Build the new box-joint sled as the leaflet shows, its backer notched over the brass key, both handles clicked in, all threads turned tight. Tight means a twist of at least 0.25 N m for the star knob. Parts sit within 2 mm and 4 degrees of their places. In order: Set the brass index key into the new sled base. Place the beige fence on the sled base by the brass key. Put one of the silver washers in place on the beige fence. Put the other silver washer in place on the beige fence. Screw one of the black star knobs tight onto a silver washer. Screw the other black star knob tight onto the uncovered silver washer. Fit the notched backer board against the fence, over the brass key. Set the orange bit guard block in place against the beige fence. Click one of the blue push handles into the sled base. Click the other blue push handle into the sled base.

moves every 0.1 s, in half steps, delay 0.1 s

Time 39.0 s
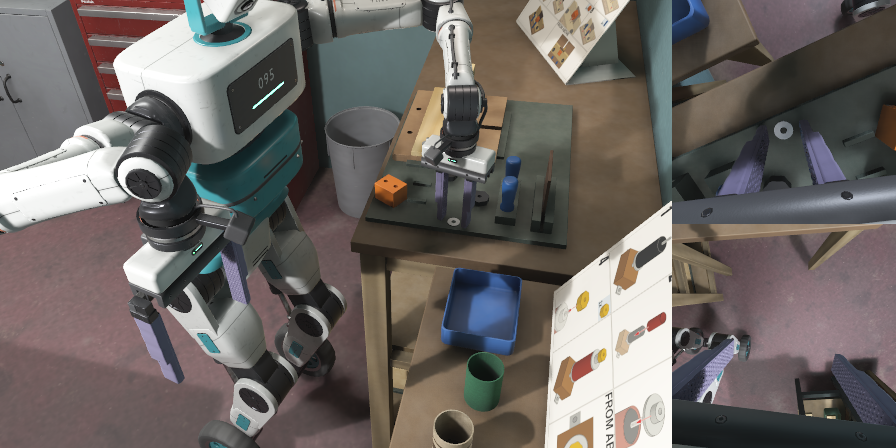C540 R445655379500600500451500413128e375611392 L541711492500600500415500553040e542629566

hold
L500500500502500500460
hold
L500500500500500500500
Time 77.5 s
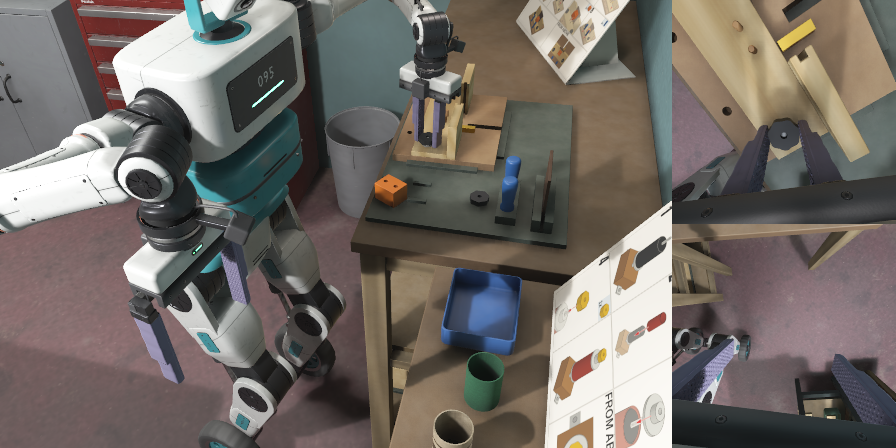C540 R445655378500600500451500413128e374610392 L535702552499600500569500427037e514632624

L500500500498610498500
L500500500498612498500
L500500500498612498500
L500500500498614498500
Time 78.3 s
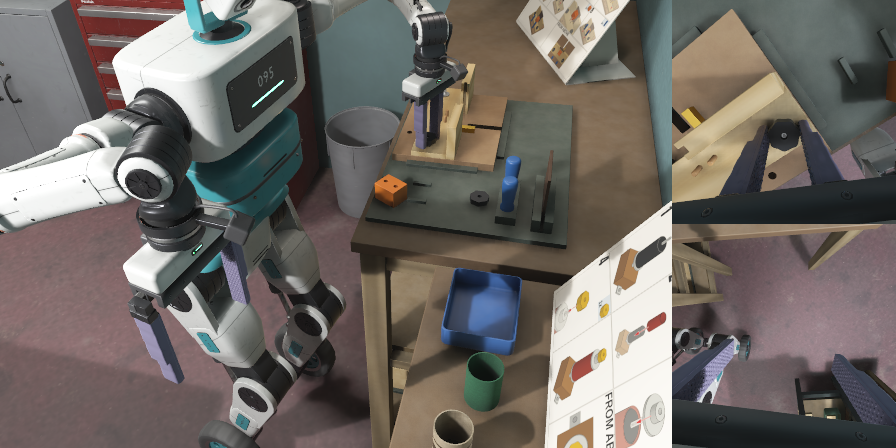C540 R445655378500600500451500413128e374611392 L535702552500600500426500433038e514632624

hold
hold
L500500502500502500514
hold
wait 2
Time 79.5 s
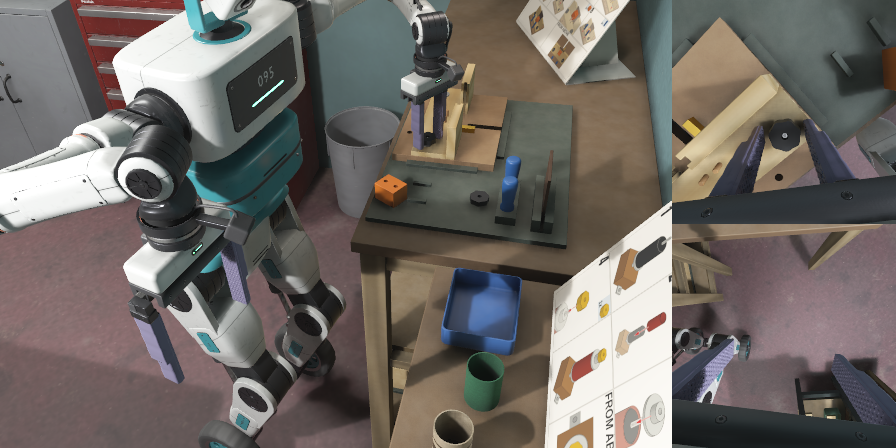C540 R445655379500600500451500413128e374611392 L535702552500600499423499437051e514632625

L496470466500450500500
L492490455502424502500
L492500447500412502500
L494500446500410502500e541490456
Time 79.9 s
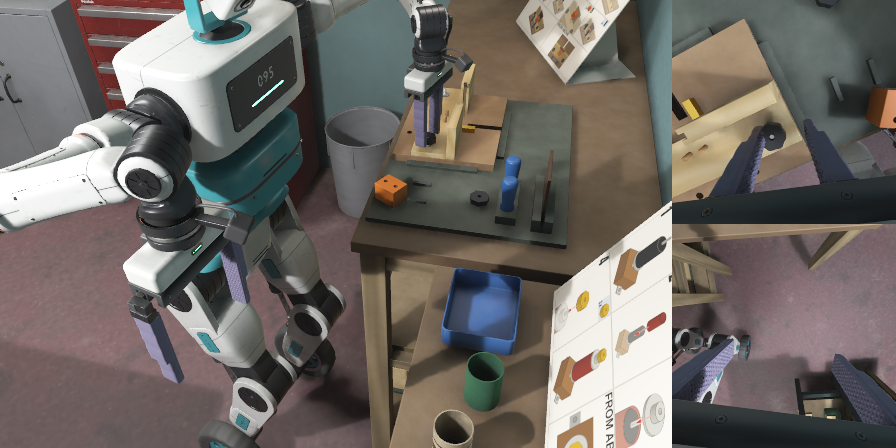C540 R445655379500600500451500413128e374610392 L533697546500600499450500413051e519630620

L499500449500412500500e537488457
L505500452500412500500e533490457
L514500453500410500500e530492456
L522500455500410500500
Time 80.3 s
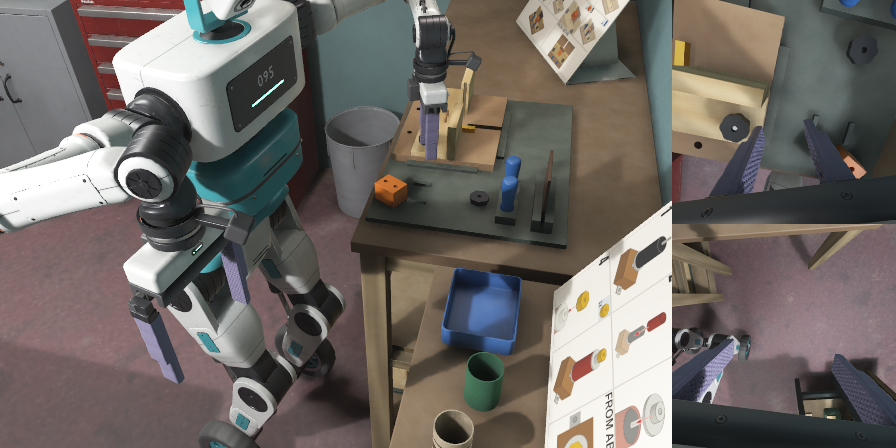C540 R445655379500600500451500413128e374610392 L533697534500600500515500401051e528628610

L529500458500412500500
L533500459500412500500
L535500459500410500500
L535500459500410500500e519492458
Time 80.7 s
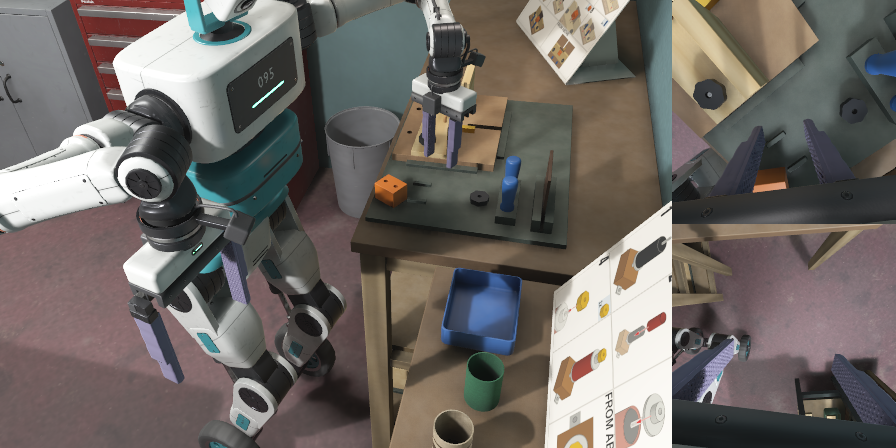C540 R445655379500600500451500413128e375611392 L539697525500600500573500432051e533628600

L535500461500412500500e515488463
L537500461500412498500
L537500461500412498500
L537500461500412500500
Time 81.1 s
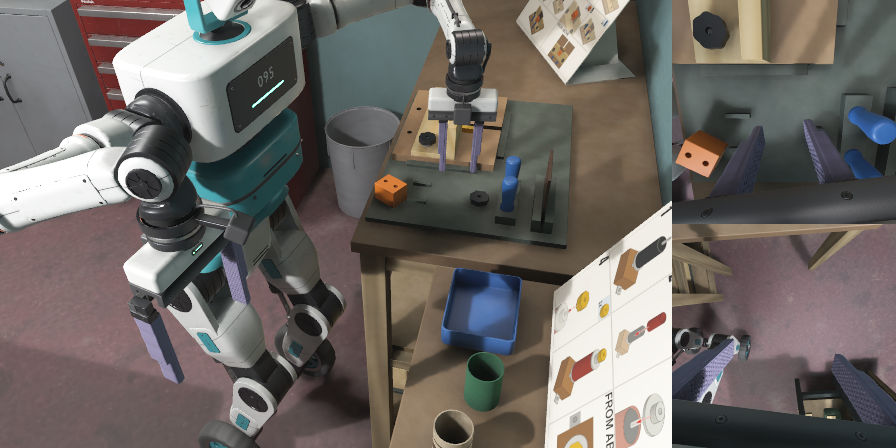C540 R445655379500600500451500413128e374611392 L547697516499600500600501493051e537626590

L535502461500414500500
L532504464500420498500
L522512476500446498500e505498475
L512522488498472500500
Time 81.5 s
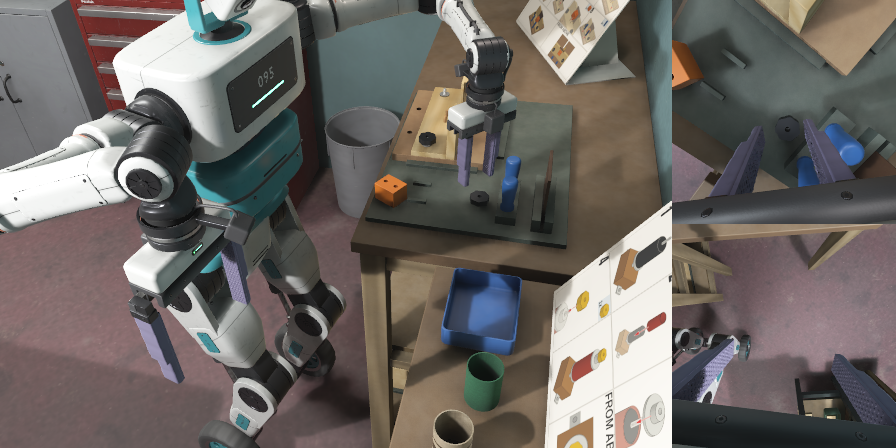C540 R445655378500600500451500413128e374611392 L555697508499600500584500554051e540627581

L506516497
L502506500500498498500
L500500500
hold
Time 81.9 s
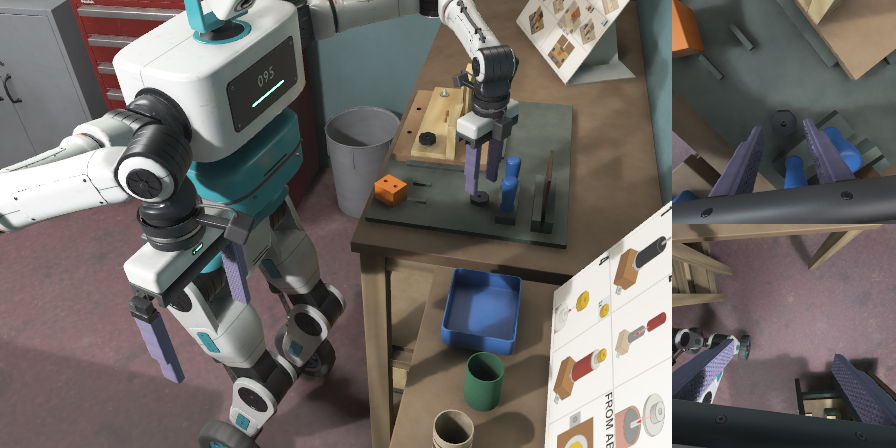C540 R445655379500600500451500413128e374611392 L557700506500600500576500565051e540627579

L498502500
L498516500
L498530500
L500532500
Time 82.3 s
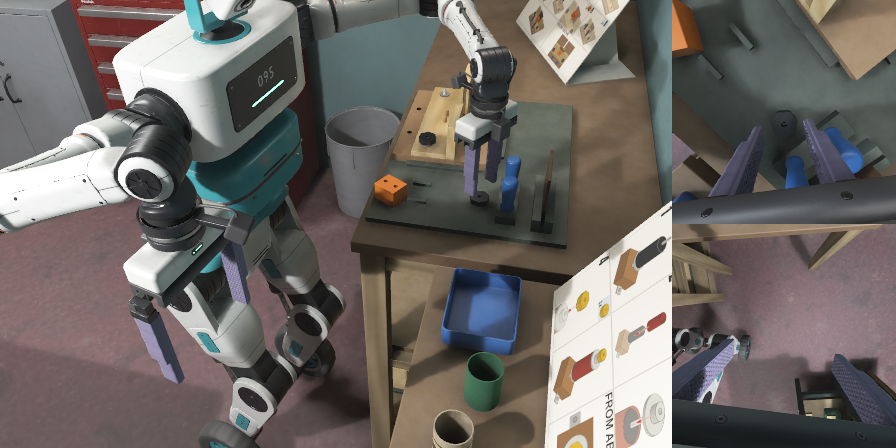C540 R445655379500600500451500413128e374611392 L556702506500600500576500565051e540628579

L500528500
L500526500
L500522500
L500514500
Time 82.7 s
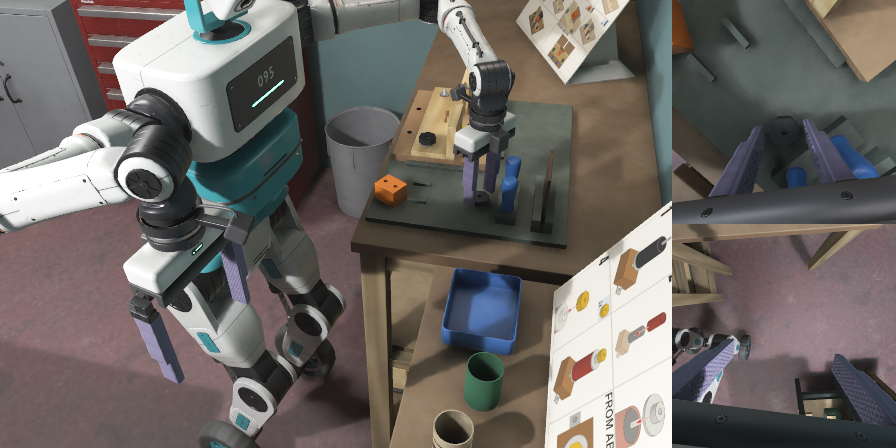C540 R445655379500600500451500413128e374611392 L556708506500600500576500565051e541631579

L500508500
hold
hold
L500500500500500502460
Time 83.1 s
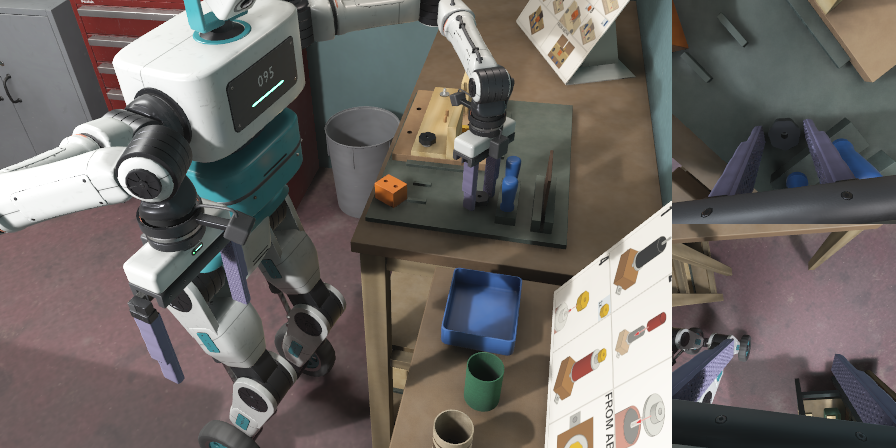C540 R445655379500600500451500413128e374611392 L556710506500600500576500565051e541632579

L500500500500500502460
L500500500500500500460
hold
L500500502500500500462
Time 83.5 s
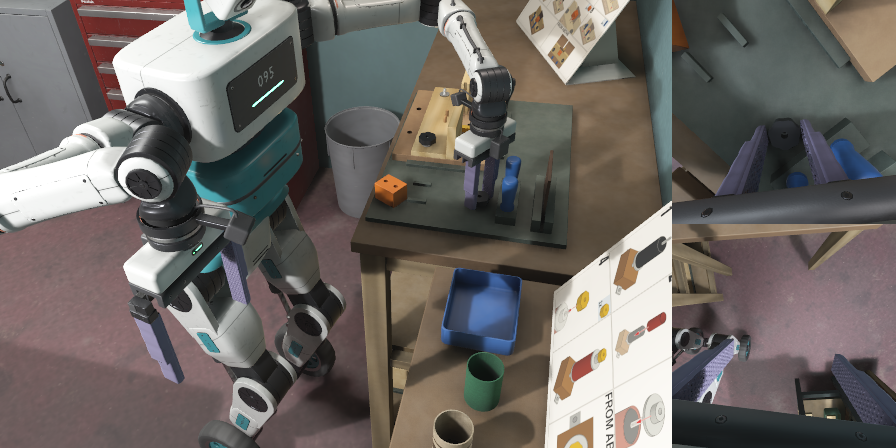C540 R445655379500600500451500413128e374611392 L556710506499600500576500564038e541632579

hold
hold
hold
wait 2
L499468518500484500500
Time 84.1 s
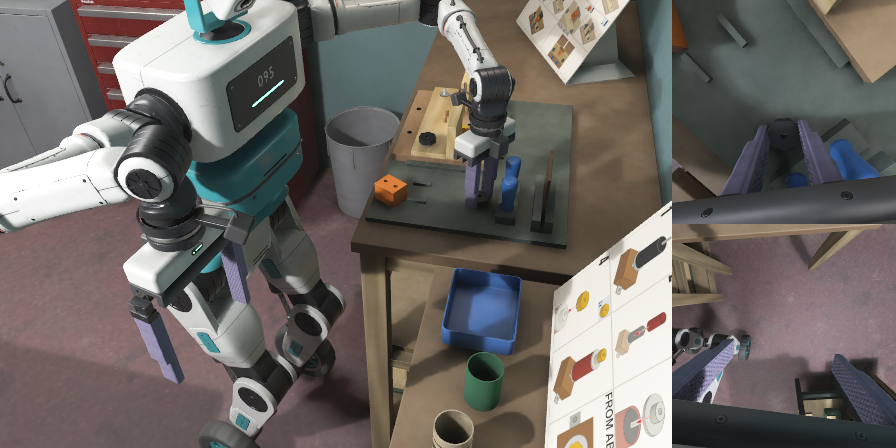C540 R445655379500600500451500413128e374611392 L556710506499600500576500564037e541632579

L499434539500464500500
L497414560500448500500e483462560
L495410572500436500500e476460568
L496418578500430500500e472466566
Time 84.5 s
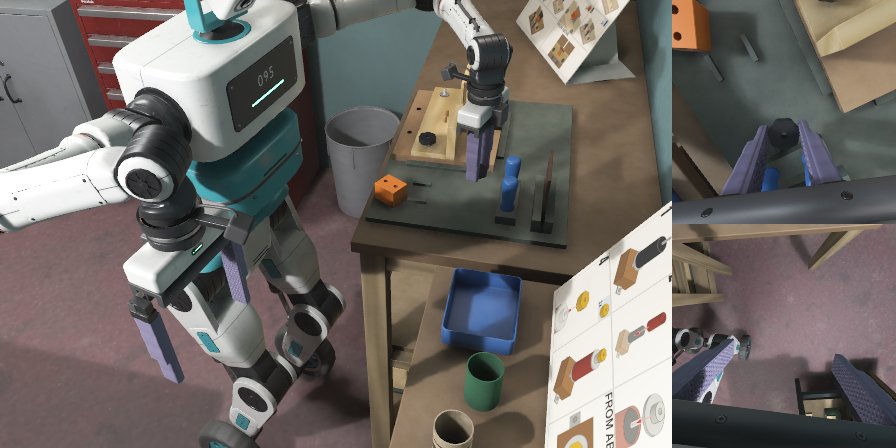C540 R445655379500600500451500413128e374610392 L556696516500600499554500584037e538627587

L497428580502428502500
L495442582502426502500
L496456586500424502500
L496472588500422502500
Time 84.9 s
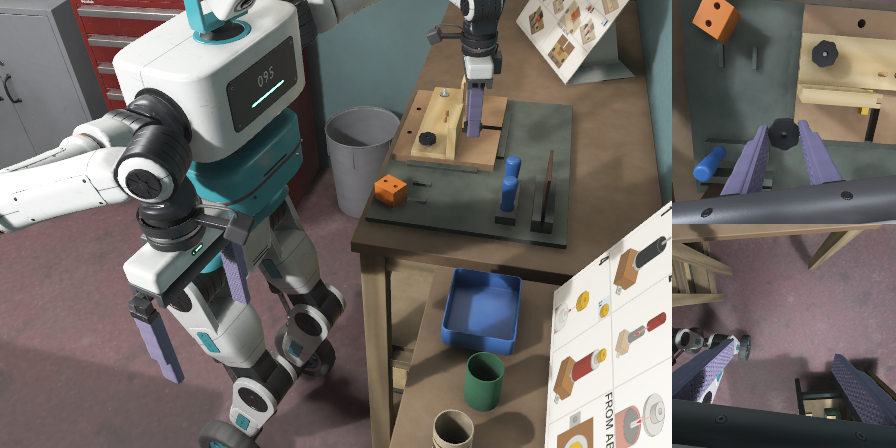C540 R445655378500600500451500413128e374611392 L555681534501600499501501600037e531622603

L496484590500420502500
L496494590502418500500
L495498593502416500500
L495500593500416500500
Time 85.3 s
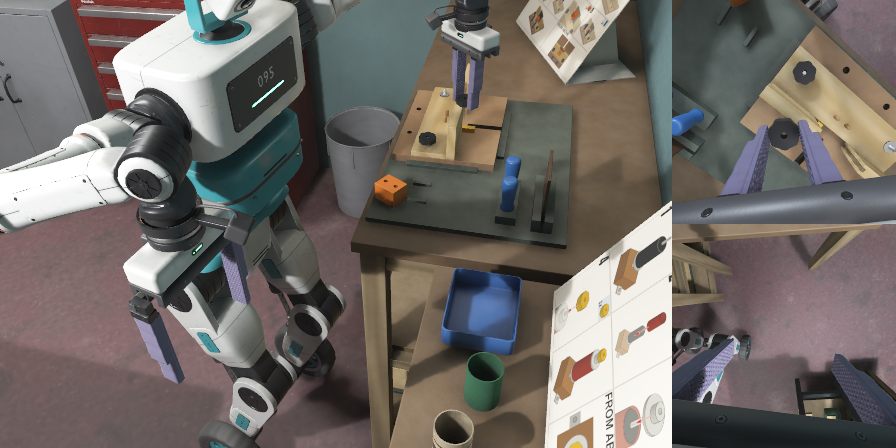C540 R445655379500600500451500413128e374611392 L554678553501600499443501582037e521625617

L495500593500418502500
L495500593502418502500
L497500592502416500500
L495502593500416500500
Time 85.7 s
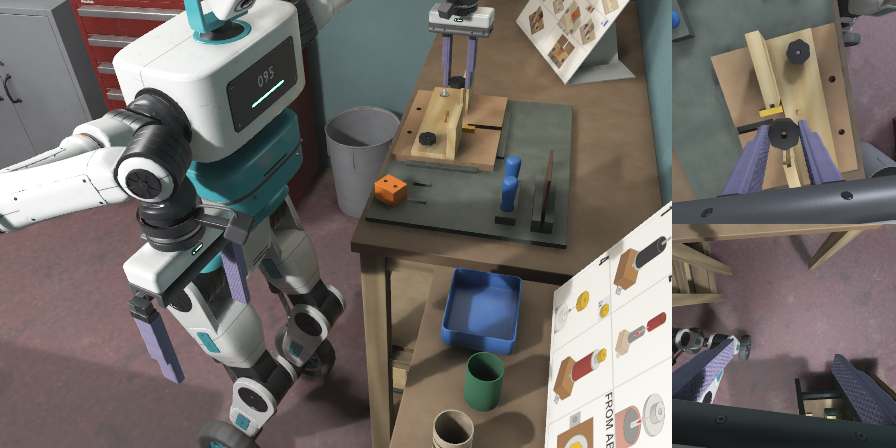C540 R445655379500600500451500413128e374611392 L553678574500600500405500532037e508630629

L495504593500418500500
L496518588500420500500e446526524
L497536584502424500500e445528522
L497560580502428500500e446526518
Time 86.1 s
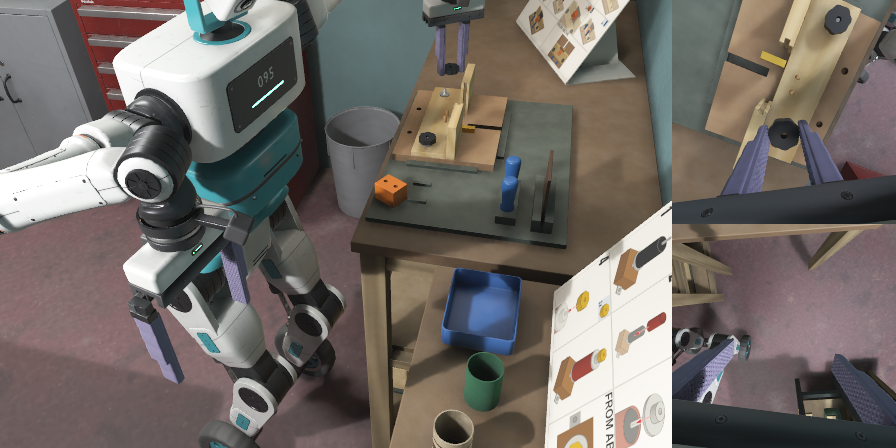C540 R445655379500600500451500413128e374611392 L552681594501600499404500471037e495635636

L497576572500436500500
L497566547500458500500
L498544521500482500500
L501522506
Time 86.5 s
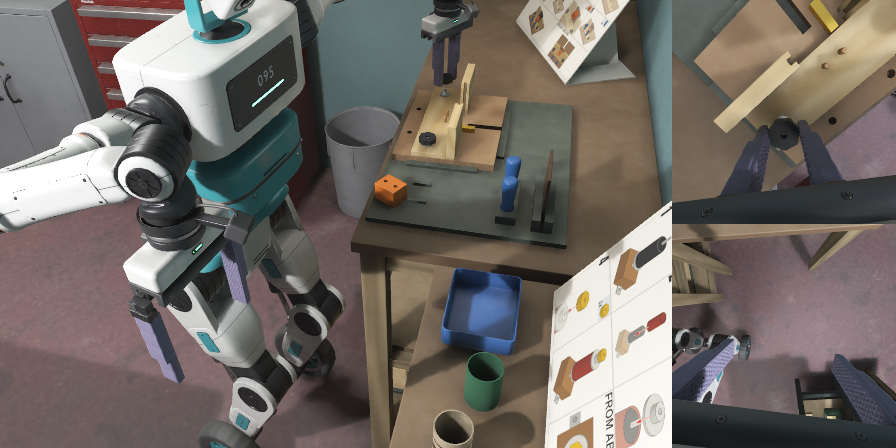C540 R445655379500600500451500413128e374610392 L551695607500600499423500436037e485639640

hold
L500500500500500500500
hold
hold
L500502498502500500500
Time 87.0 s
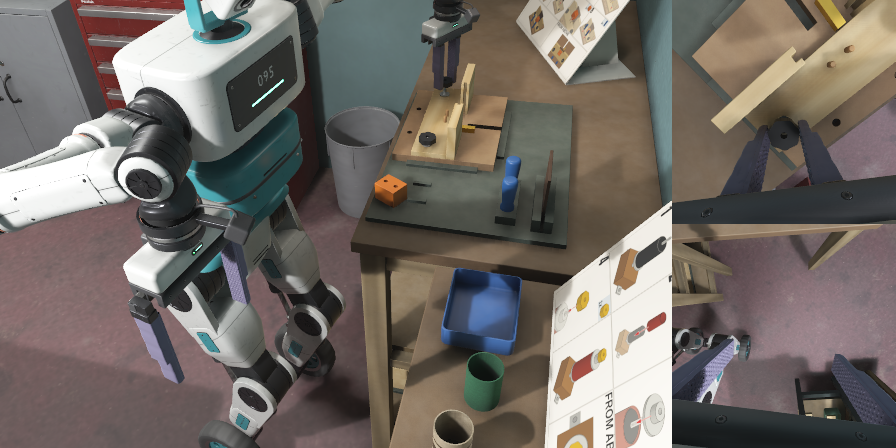C540 R445655379500600500451500413128e374610392 L551697607500600499424500435037e484639640

L500504498
L502508500
L502510500
L500512500
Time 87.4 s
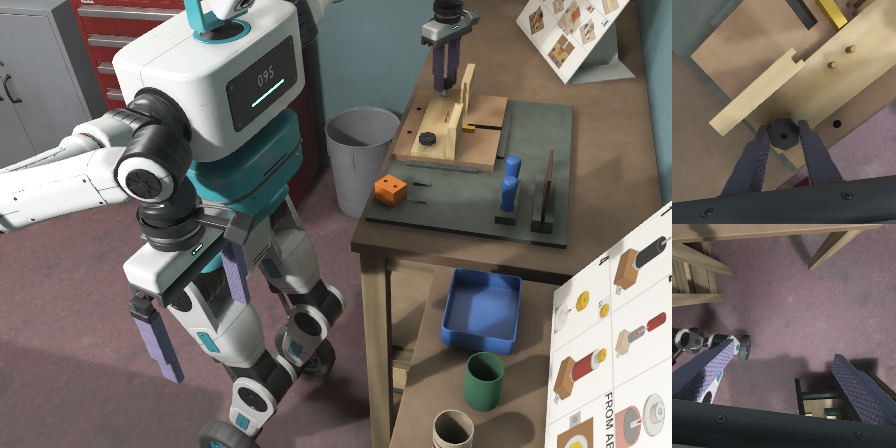C540 R445655379500600500451500413128e374610392 L551698607500600500424501435037e484639640

L500514500
L500512500
L500508500
hold
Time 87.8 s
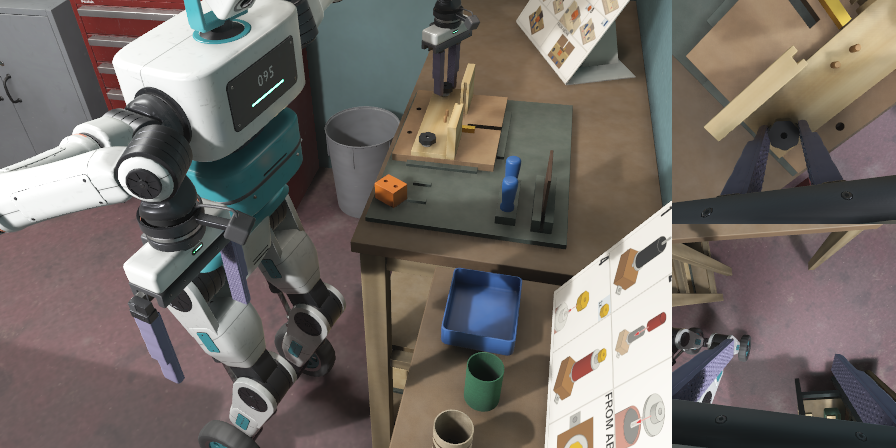C540 R445655379500600500451500413128e374610392 L551701607500600500424501435037e484639640

hold
L500502498500548500500e498506500
L500502498500596500500
L500502498500614500500
L500502500500618500500e498502500
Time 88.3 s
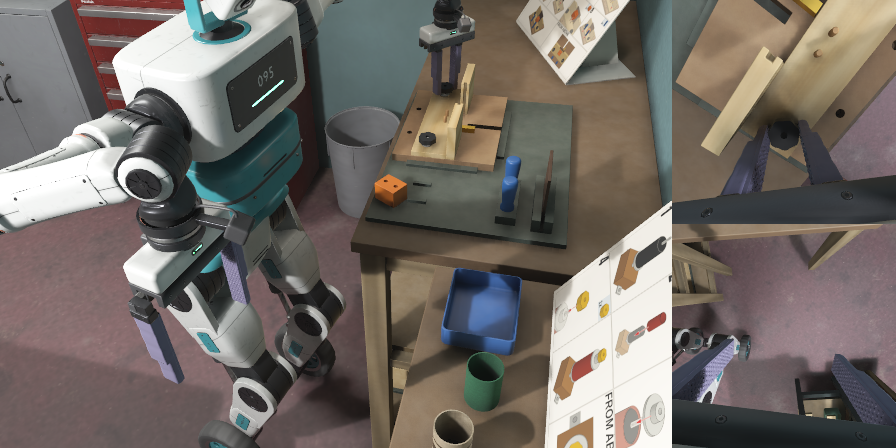C540 R445655379500600500451500413128e374611392 L551701607501600500406501465037e484639640

L500502500500618500500
L500502500502616500500
L500502498502616500500
L500502498500616500500e500500500
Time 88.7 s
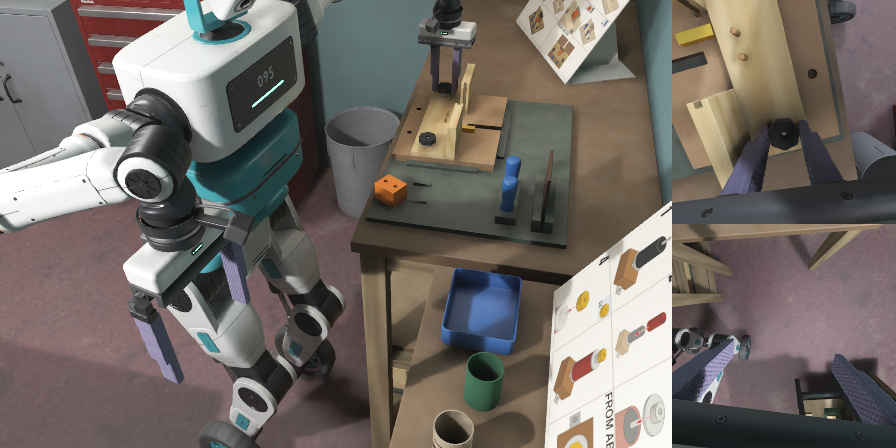C540 R445655378500600500451500413128e374611392 L551701607501600500413500550037e484639640

L500502498500616500500
L500502498500616500500e500500500
L500502498500616500500
L502502498502616500500e500500500
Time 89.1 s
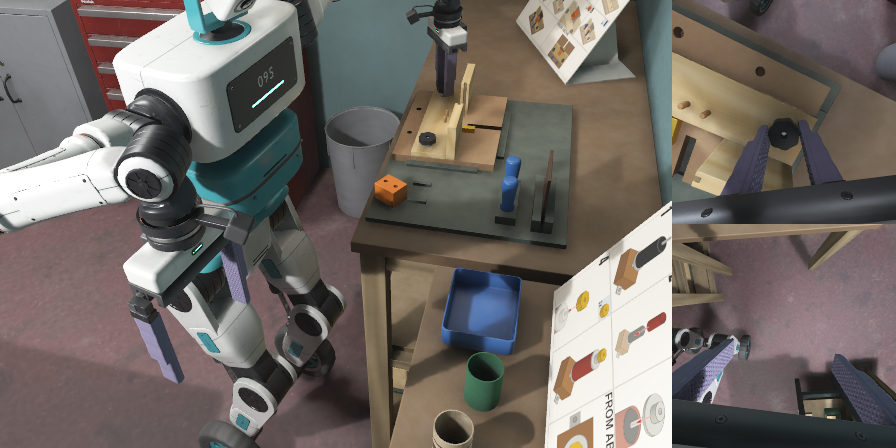C540 R445655379500600500451500413128e374611392 L551701607501600500482500598037e484639640

L502502498502616500500
L502502498502614500500e500502500
L500502498502614500500
L500502498502616500500
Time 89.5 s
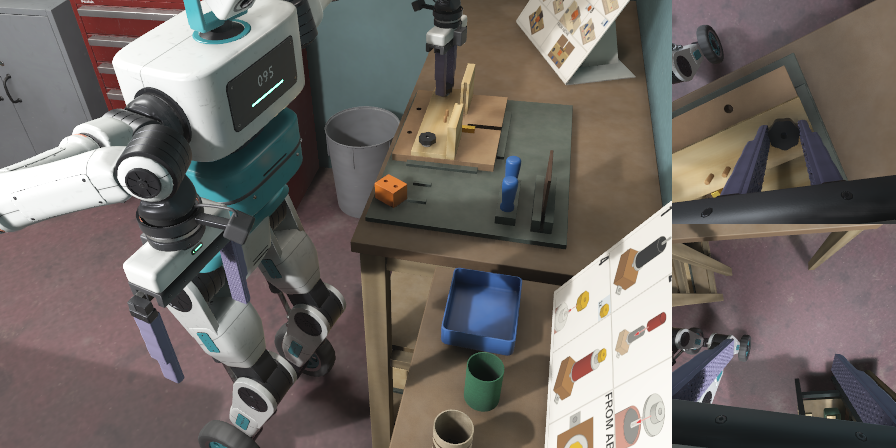C540 R445655379500600500451500413128e374610392 L551701607501600500564500577037e484638640

L500502498502616500500e500500500
L502502498502616500500
L502502498502616500500
L500502498500616500500e498504500
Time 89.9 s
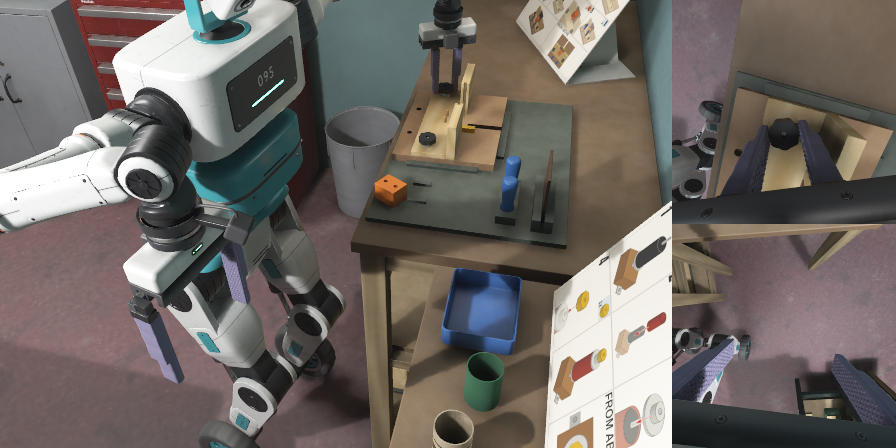C540 R445655379500600500451500413128e374610392 L551701607500600500600500501037e484638640

L500502498500616500500
L500502498500616500500
L500502498500616500500
L500502498500616500500e498502500
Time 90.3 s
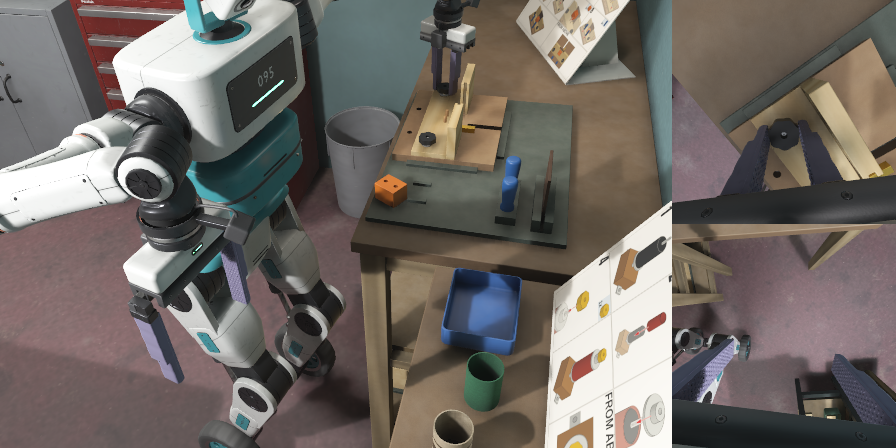C540 R445655379500600500451500413128e374611392 L552701607500600500565500424037e484638640

L500502498500616500500
L500502498500608500500
L500502498500568500500
hold
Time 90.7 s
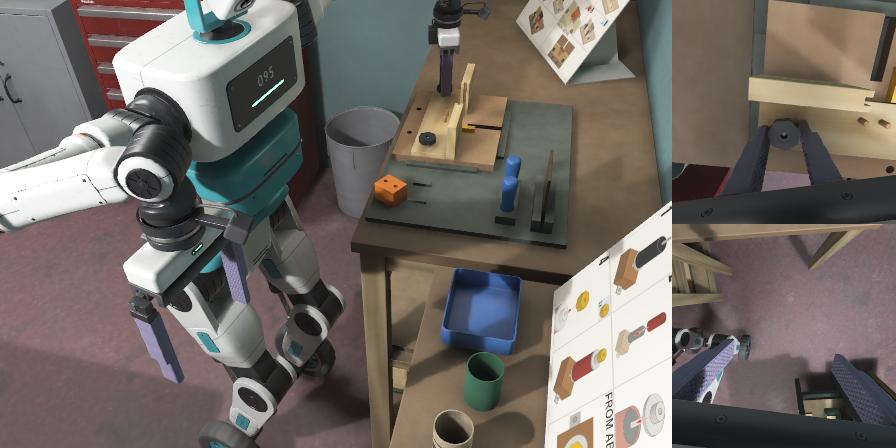C540 R445655379500600500451500413128e374610392 L552701607500600500486500401037e484637640

L500502498500504500500
hold
hold
L500502498500496500510
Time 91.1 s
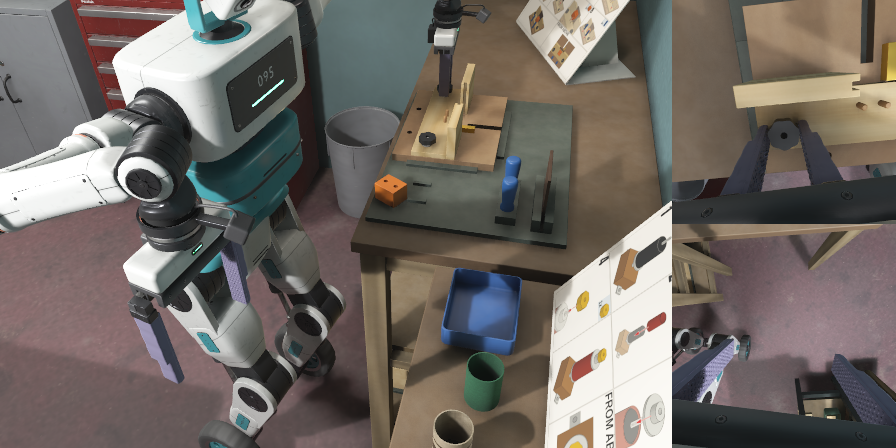C540 R445655379500600500451500413128e374610392 L552701607500600500475500403037e484637640

L500502498500486500500
L500502498500448500500e498506500
L500502498500406500500
L500500500500386500500
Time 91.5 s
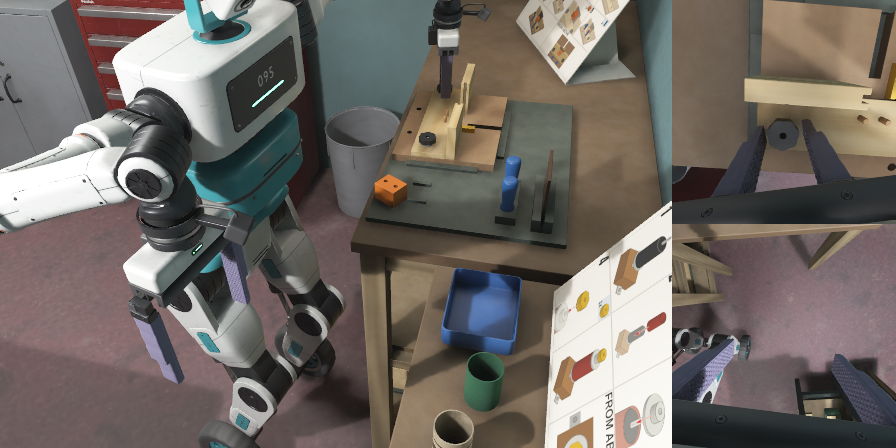C540 R445655378500600500451500413128e374611392 L551701607500600500502500400047e484637640

L500500500500384500500e500504500
L500500500500384498500
L500500500500384500500
L500500502500384500500e500500500
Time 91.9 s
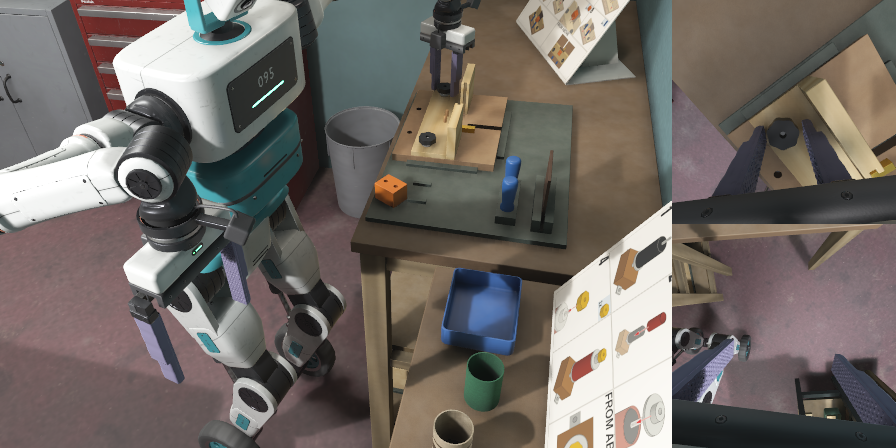C540 R445655379500600500451500413128e374611392 L551701607501600500578500437047e484638640

L502500500500382500500
L500500500500382500500e498506500
L500500500500384500500
L500500500500384498500
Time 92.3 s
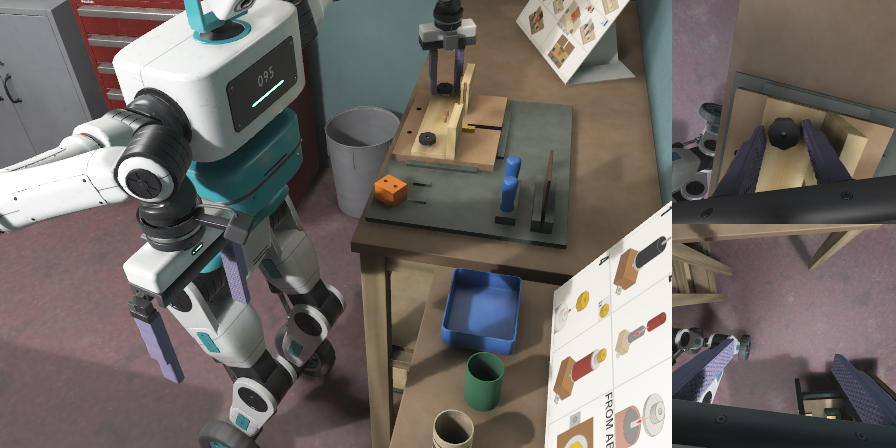C540 R445655379500600500451500413128e374610392 L551701607500600500598500521047e484638640

L500500500498384498500e496502501
L500500500498384500500
L500500500498384500500e500502500
L500500500500384500500
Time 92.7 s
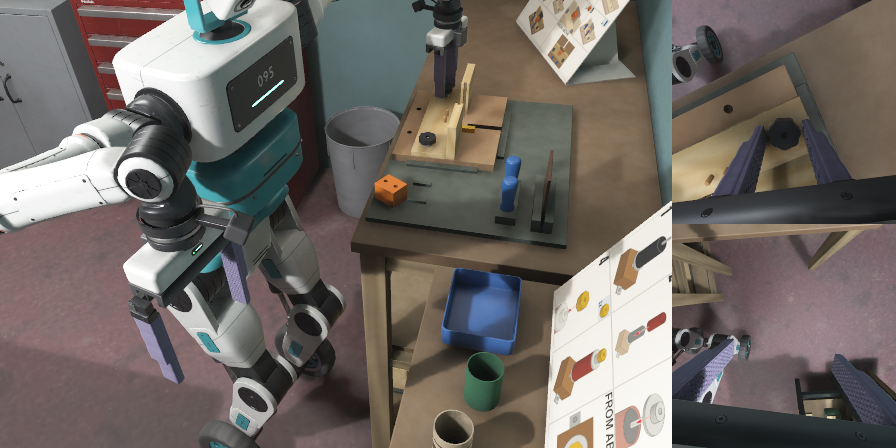C540 R445655379500600500451500413128e374611392 L552701607501600500547500589047e484638640

L500500500500384500500e500504500
L500500500500384500500
L500500500498384500500
L500500500498384500500e498502500
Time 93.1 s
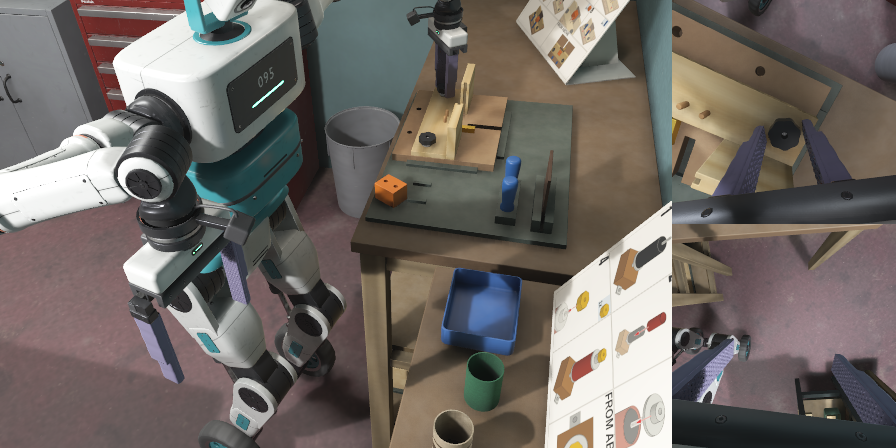C540 R445655379500600500451500413128e374611392 L551701607501600501462500592047e484639640

L500500500500384500500
L500500500500384500500e498504500
L500500500500384498500
L500500500500382498500e496506501
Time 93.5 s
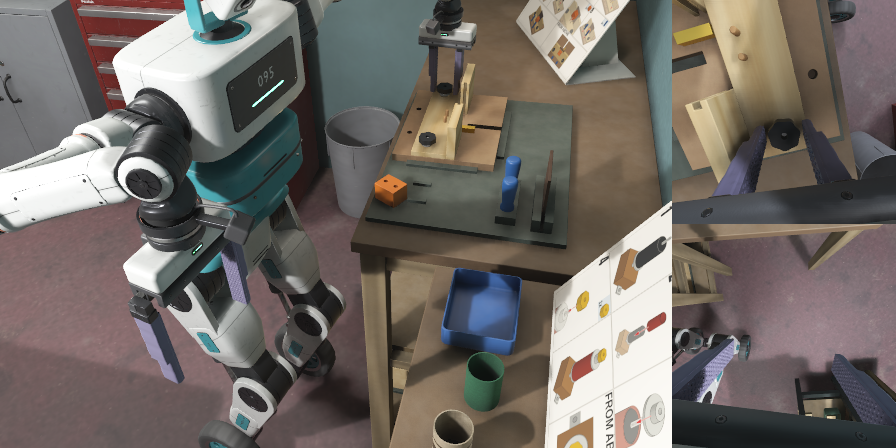C540 R445655379500600500451500413128e374610392 L551701607500600500404500529047e484639640

L500500500498384500482
L500500500498384500500
L500500500500392500500e500502500
L500500500500434500500
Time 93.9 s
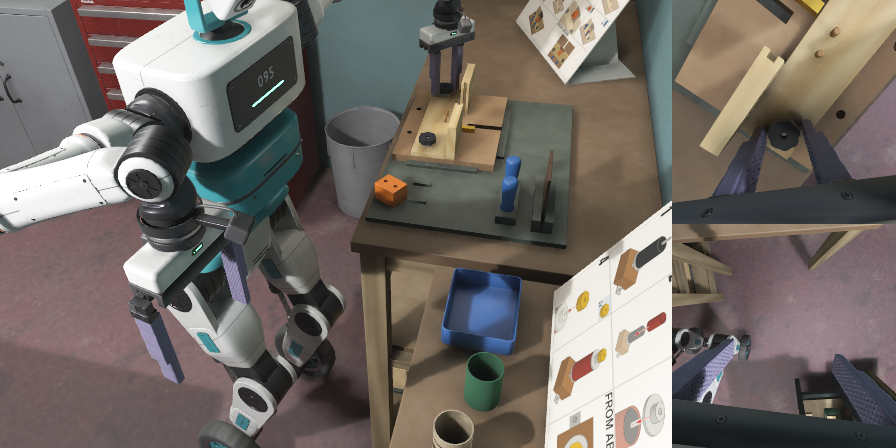C540 R445655379500600500451500413128e374611392 L551701607500600500416500445039e484639640

L500500498500488500500
L500500498500548500500
L500500498500594500500e498502500
L500500500500614500500
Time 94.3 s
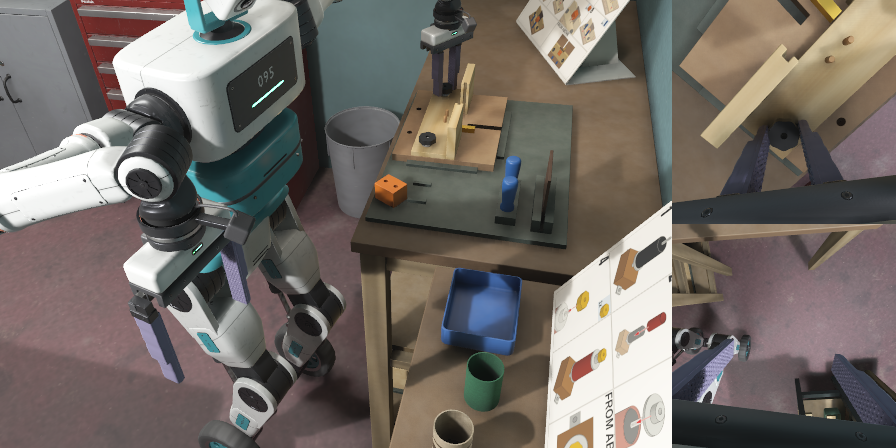C540 R445655379500600500451500413128e374611392 L551701607500600500413500451038e484639640

L500500500500616500500
L500500500500616500500e500500500
L500500498500618500500
L500500498502618500500
